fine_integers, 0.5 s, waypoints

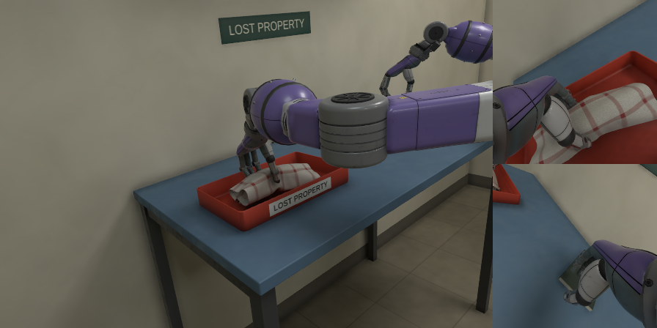R 615 -249 141, 0 0 -100, 86 51 0, 38, tips 15 20 124, 21 73 125, 4 73 125, -12 73 122. L 607 357 49, -14 -13 -98, -99 0 14, 47, tips 17 -2 124, 21 -65 126, 4 -63 126, -13 -61 122. Base. Camera -60 854 381, 78 -52 -33, -59 -80 -12
61511,-24898,14128,-15601,-27239,0,3762,1507,2046,12426,2102,7291,12541,411,7325,12534,-1237,7348,12183,60692,35714,4913,20890,-20792,-107,4669,1713,-210,12429,2100,-6476,12594,393,-6282,12649,-1281,-6054,12236,0,0,0

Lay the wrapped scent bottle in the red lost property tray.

61455,-24947,14113,-15606,-27246,2,3781,1520,2050,12427,2097,7281,12540,416,7274,12529,-1234,7334,12179,61520,35692,4219,21408,-21536,1577,3260,1687,-3145,12215,1996,-4974,12152,416,-5426,12289,-1229,-5524,12066,-34,-69,-4
